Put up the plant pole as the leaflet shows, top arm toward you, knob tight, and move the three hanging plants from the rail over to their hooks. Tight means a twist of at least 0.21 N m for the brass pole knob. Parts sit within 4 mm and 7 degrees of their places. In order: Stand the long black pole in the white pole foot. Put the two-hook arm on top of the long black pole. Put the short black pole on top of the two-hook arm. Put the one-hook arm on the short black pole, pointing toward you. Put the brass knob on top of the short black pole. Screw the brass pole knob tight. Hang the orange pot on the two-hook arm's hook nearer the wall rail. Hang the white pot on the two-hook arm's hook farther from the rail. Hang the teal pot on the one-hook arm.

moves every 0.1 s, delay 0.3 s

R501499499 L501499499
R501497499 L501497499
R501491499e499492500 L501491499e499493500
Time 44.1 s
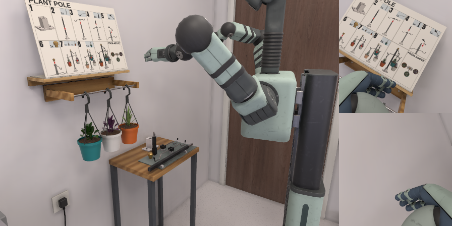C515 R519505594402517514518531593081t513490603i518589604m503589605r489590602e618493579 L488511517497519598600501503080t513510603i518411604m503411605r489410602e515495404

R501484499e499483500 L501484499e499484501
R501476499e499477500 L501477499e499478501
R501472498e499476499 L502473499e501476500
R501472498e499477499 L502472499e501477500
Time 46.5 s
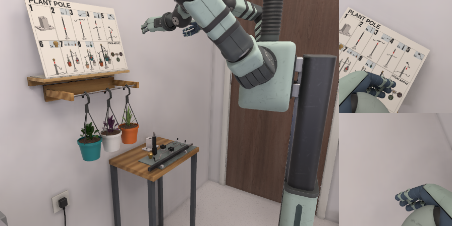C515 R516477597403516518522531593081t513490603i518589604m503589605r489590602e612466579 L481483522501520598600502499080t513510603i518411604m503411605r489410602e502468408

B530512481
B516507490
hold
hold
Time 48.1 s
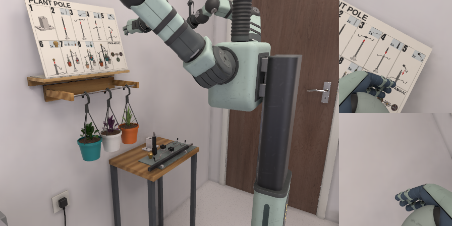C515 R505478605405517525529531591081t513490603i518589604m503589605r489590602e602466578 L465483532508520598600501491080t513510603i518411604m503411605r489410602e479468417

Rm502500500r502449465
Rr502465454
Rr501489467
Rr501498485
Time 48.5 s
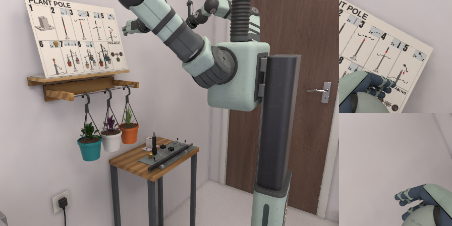C515 R505478605405517525529531591081t513490603i519589604m504589605r490546591e602466578 L464484532508520598600501491080t513510603i518411604m503411605r489410602e479468417

Rr500500495
R500502499t500502501i500495501m500498500 L500501499500501501500
R499512497501497497500t500505501i500492501m500494500 L500504497498503503500
R497524494503494495500t500508501i500489501m500491500 L499509495495506505500
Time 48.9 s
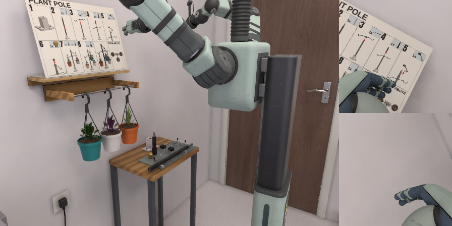C515 R505478605405517525529531591081t513489603i520589604m505589605r492534557e602466578 L464484532508520598600501491080t513510603i518411604m503411605r489410602e479468417

R495535492504491493500t500510501i500489500m500490500 L497514494493509507500
R493542491505489491500t500511500i500489500m500489500 L495517494492512508500
R491548491505488489500t500512500i500489500m500489500 L495518493491513509500
R491550491505487489500t500511500i500494500m500488500e496522518 L495519493491513510500
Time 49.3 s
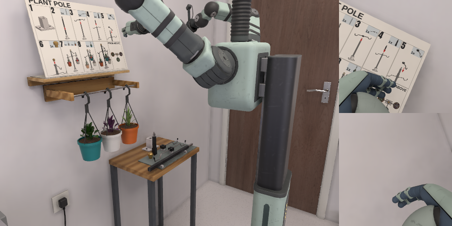C515 R503487603404522519524526594070t513497605i520577606m505581605r491534555e602469581 L464487531515526595598507483080t513510603i518411604m503411605r489410602e476472413

R492551490505487489500t500506500i500496500m500493500e494529521 L496519493491514511500
R492550490505487490500t500504500i500496500m500495500e493529519 L496519494491514511500
R492550491505487489500t500504500m500497500e493525515 L496519494490514510500
R492550490505487489500 L496520494490513510500
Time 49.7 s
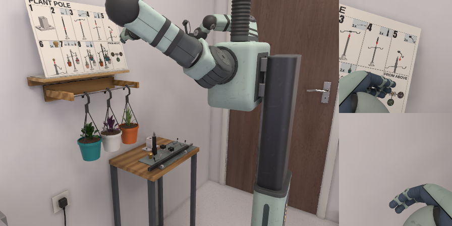C515 R499508599407536504510516598046t513510605i520568605m505568605r491534555e600478588 L462496528527541587592516463080t513510603i518411604m503411605r489410602e473480408

R492550490505487489500t500510499i500495499m500494499r500500499 L497520494490513510500
R492550490506487490500t500501500i501500500m500499500r501500500 L497519494491513510500
R493550490506487490500i500501500r500500501 L497517494492513510500
R495551489505487490500t500497500r500500501 L497516495492511508500
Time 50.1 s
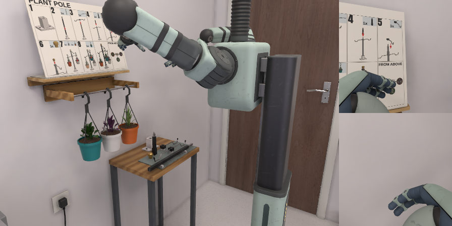C515 R495530595414551491494508599037t513514605i520564605m505564605r491534555e598487594 L460505526536557574580522444080t513510603i518411604m503411605r489410602e472484406

R497551488505487490500i500501500 L498512496494509507500
R499551488506487490500 L499509497495506505500
R500550488506487491500
R502550487506487491500 L501501498499501501500
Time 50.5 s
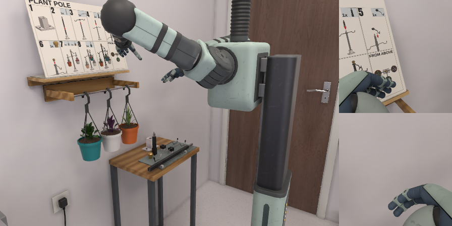C515 R493552591425564480477503597038t513514604i520564605m505564605r492534556e594495597 L459512524539569561567524429080t513510603i518411604m503411605r489410602e471485407

R504551486506488491500
R506550486506488492500
R507550486506488492500
R509550486506487492500
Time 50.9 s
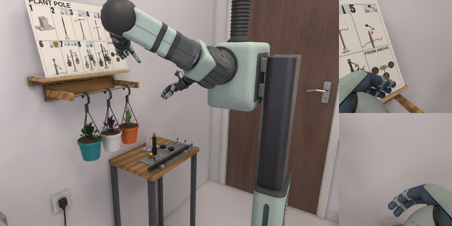C515 R493574586439575474460499592038t513514604i520565605m505564605r492534556e588502600 L459514523539572558564524427080t513510603i518411604m503411605r489410602e471484407

R510550485506487493500
R511549485505488493500
R510549485505488493500
R510550485506488493500
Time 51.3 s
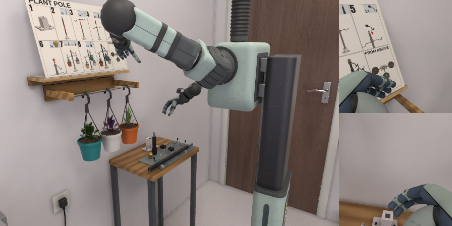C515 R497596580453584472444497583038t513514604i520565605m505564605r492534556e580510600 L459514523539572558564524427080t513510603i518411604m503411605r489410602e471484407

R510550485506488493500
R510549485506489492500e474528492
R509544486505489493500
R509539488505491494500
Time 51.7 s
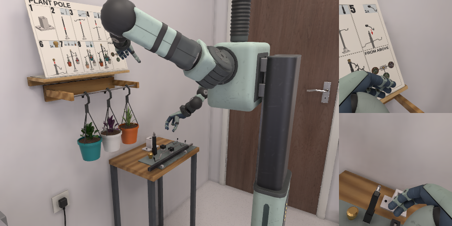C515 R501617574467590472430497572038t513514604i520565605m505564605r492534556e569521599 L459514523539572558564524427080t513510603i518411604m503411605r489410602e471484407

R507531491504493495500
R505523493503495497500
R503512496501497498500
hold
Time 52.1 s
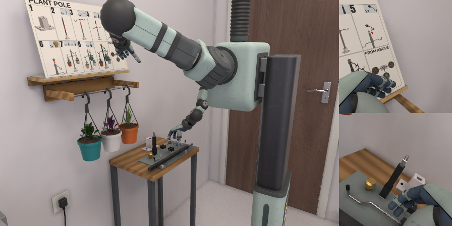C515 R505634569480595475421499562038t513514604i520565605m505564605r492534556e560531595 L459514523539572558564524427080t513510603i518411604m503411605r489410602e471484407

hold
hold
hold
R501499500
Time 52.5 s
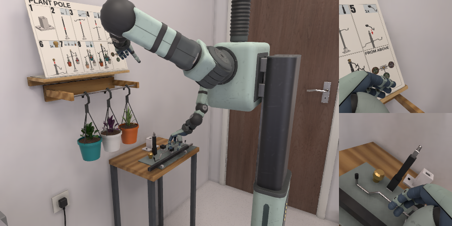C515 R505637568482595475420500560038t513514604i520565605m505564605r492534556e559532594 L459514523539572558564524427080t513510603i518411604m503411605r489410602e471484407

R501498500 L502499499
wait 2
R501501499
R499507499t500504500i500496500m500496500
R496514498501499501500t500505500i500495500m500495500
R495517497i500495500m500495500
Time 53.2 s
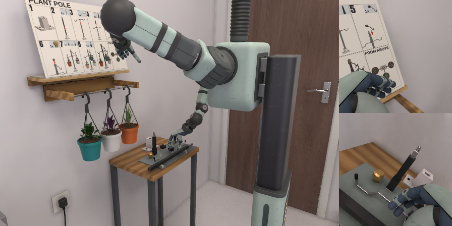C515 R505637568482595475420500560038t513514604i520565605m505564605r492534556e559532594 L459514523539572558564524427080t513510603i518411604m503411605r489410602e471484407

R496517497t500504500i500495500m500495500
R497515497t500504500i500495500m500495500
R499512497i500495500m500495500
R500506497t500504500i500495500m500495500
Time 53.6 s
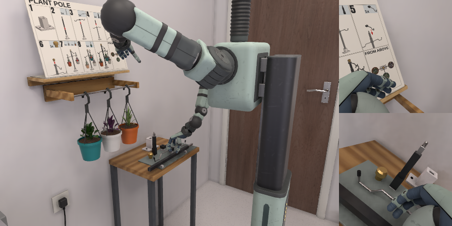C515 R503643568481595476419499559029t513518604i520560605m505560605r492534556e556538591 L459514523539572558564524427080t513510603i518411604m503411605r489410602e471484407

R500501499t500504500i500495500m500495500
Rt500504500i500495500m500495500
Rt500504500i500494500m500494500
Rt500504500i500494500m500494500
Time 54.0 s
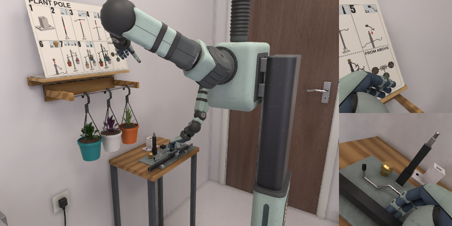C515 R503647567481595476419499559019t513522604i520554605m505554605r492534556e554541590 L459514523539572558564524427080t513510603i518411604m503411605r489410602e471484407

Rt500503499i499498499m500498499
Rt501511497i499496498m500496497r500500498
Rt501518494i498493497m499493496
Rt501519494i498492497m499492496r500500497
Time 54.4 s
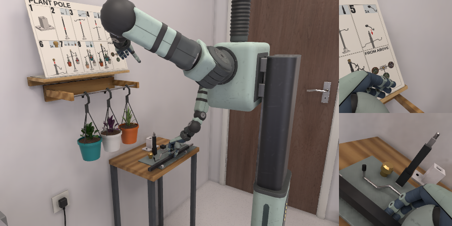C515 R502647567481595476419499559013t513524605i521549606m505549606r492534556e554541590 L459514523539572558564524427080t513510603i518411604m503411605r489410602e471484407

Rt501519494i498490497m499491496
R501497500t502518494r500500498
R501487500r500500498
R500473500501500500500i499490496r500500498e508481510
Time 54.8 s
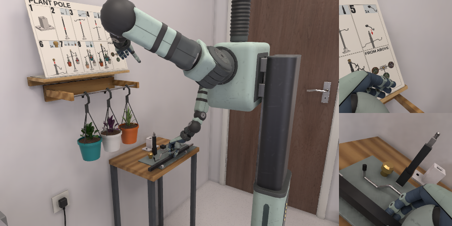C515 R503647567481595476419499559011t513526604i519550605m505550605r492534553e554541590 L459514523539572558564524427080t513510603i518411604m503411605r489410602e471484407

R500460501504498501500e510470513
R501454502507495501500r500500498
R501459504511492502500
R501468505514490502500
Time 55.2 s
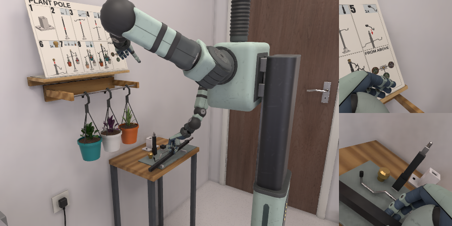C515 R503638567481596478419498558011t513526604i520549606m505549605r492534551e557534593 L459514523539572558564524427080t513510603i518411604m503411605r489410602e471484407

R501475505516489502500r500501498
R501477505516488502500
R501477505516488503500
R502477506515489503500
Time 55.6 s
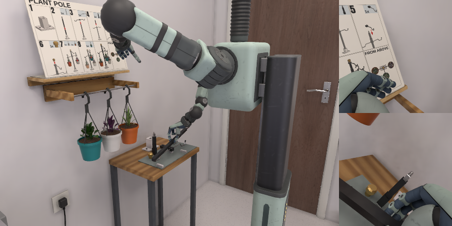C515 R503623570481598494412486545011t513526604i520549605m505549605r492534549e558523595 L459514523539572558564524427080t513510603i518411604m503411605r489410602e471484407

R502478506515489503500r500501499
R502478505516489502500
R502478505516489502500e501491500
R501478506516489502500e503494501 Le499501501
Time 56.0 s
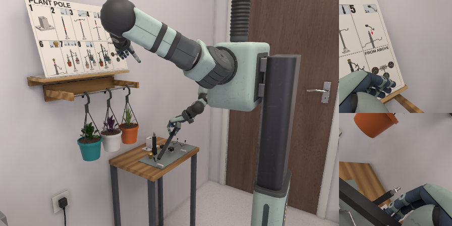C515 R503614573477597512407475526011t513526604i520549605m505549605r492535548e557517595 L459514523539572558564524427080t513510603i518411604m503411605r489410602e471484407

R501479507516488503500
R500479507516488503500
R499481507516489502500
R498481508516489502500
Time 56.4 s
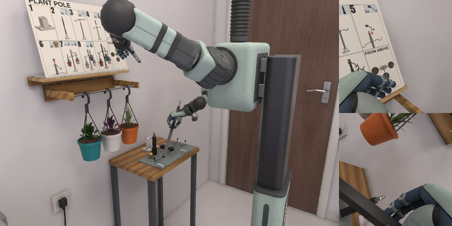C515 R503605576471591529405468504011t513526604i520549605m505549605r492536547e558514595 L459513523539572558564524427080t513510603i518411604m503411605r489410602e471485407

R497482508516488503500
R495482509516488503500
R494483510516489502500
R492484511516489502500
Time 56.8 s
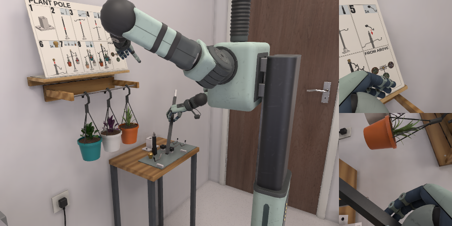C515 R501597580462581544408467481011t513526604i520549605m505549605r492536547e560511596 L459514523539572558564524427080t513510603i518411604m503411605r489410602e471485407

R490486512516489502500
R487486513516489503500
R484488515516489503500
R482490516516489503500
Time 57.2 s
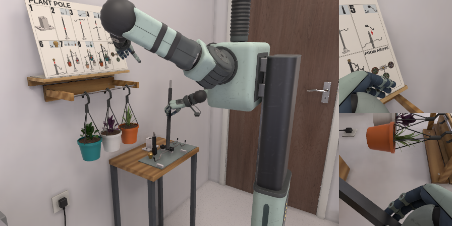C515 R497591585452569554413471459011t513526604i520549605m505549605r492536547e560507595 L459514523539572558564524427080t513510603i518411604m503411605r489410602e471485407

R478492518516489502500
R475493520516489502500
R472494521516489502500
R472496521515489502500
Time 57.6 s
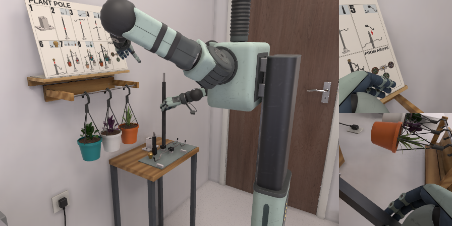C515 R489586592440553560423480440011t513526604i520549605m505549605r492536547e557505594 L459514523539572558564524427080t513510603i518411604m503411605r489410602e471485407

R474496520514489502500
R477496518513490502500
R482496514511493502500
R486497510508495501500
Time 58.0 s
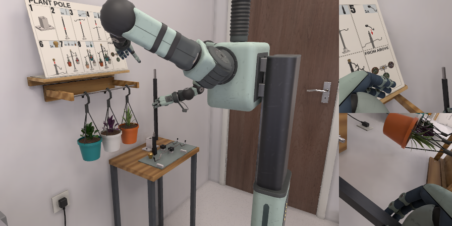C515 R476584601429538559434493425011t513526604i520549605m505549605r492536547e551506591 L459514523539572558564524427080t513510603i518411604m503411605r489410602e471485407

R493497505
R498498501502499500500
R501498499
hold
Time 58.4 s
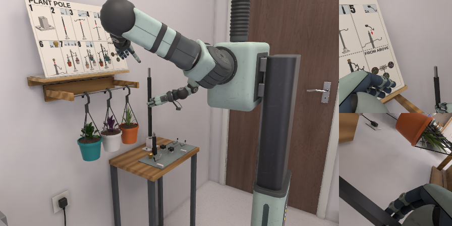C515 R470583606424531557440501420011t513526604i520549605m505549605r492536547e549508590 L459514523539572558564524427080t513510603i518411604m503411605r489410602e471485407

hold
hold
R501500500
R501502500
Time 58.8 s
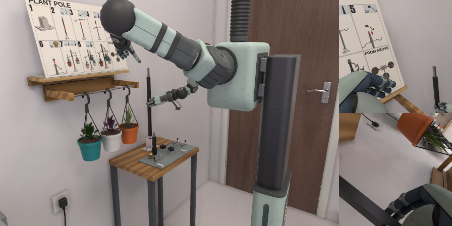C515 R470583606424530557440501420011t513526604i520549605m505549605r492536547e548508590 L459514523539572558564524427080t513510603i518411604m503411605r489410602e471485407

R502504500499500500500
R502505500
R502505499
R501505499500499501500
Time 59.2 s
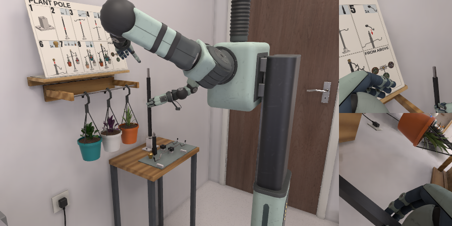C515 R470584607424530557440501420011t513526604i520549605m505549605r492536547e548510590 L459514523539572558564524427080t513510603i518411604m503411605r489410602e471485407

R500504499
R501505499500500500500t501519493
R501504499
R501505499
